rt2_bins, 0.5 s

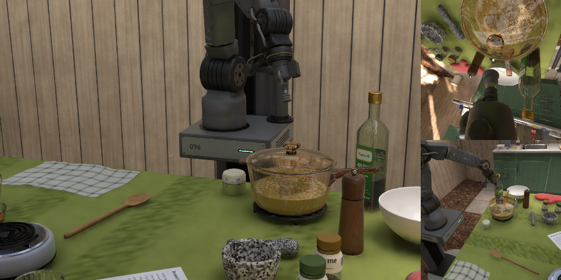R 446 294 270, 36 27 -89, -93 8 -35, 40. Camera 1843 626 575, -90 -34 -27, -35 94 -2

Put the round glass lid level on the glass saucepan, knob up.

0 116 120 145 162 84 126 0
